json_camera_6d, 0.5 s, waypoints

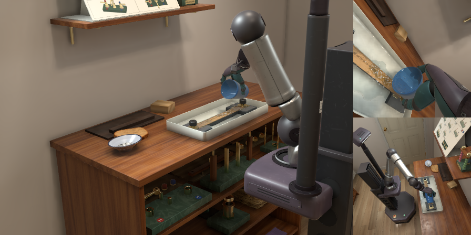R 240 -113 1856, 24 79 57, -75 -22 63, 65, tips 16 9 124, 23 89 126, 6 89 125, -10 43 56, -22 42 51. Base. Camera 642, -3 -94 -34
{"arm": {"position": [0.240, -0.113, 1.856], "rotation": [-0.618, 0.576, -0.536, -0.747, -0.218, 0.627], "gripper": 0.065, "thumb": [0.016, 0.009, 0.124], "index": [0.023, 0.089, 0.126], "middle": [0.006, 0.089, 0.125], "ring": [-0.010, 0.043, 0.056], "little": [-0.022, 0.042, 0.051]}, "base": [0.000, 0.000, 0.000]}

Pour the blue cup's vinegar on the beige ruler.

{"arm": {"position": [0.175, -0.124, 1.763], "rotation": [-0.659, 0.270, -0.702, -0.745, -0.360, 0.561], "gripper": 0.050, "thumb": [0.016, 0.023, 0.123], "index": [0.023, 0.084, 0.125], "middle": [0.006, 0.081, 0.124], "ring": [-0.010, 0.043, 0.056], "little": [-0.021, 0.041, 0.051]}, "base": [0.000, 0.000, 0.000]}
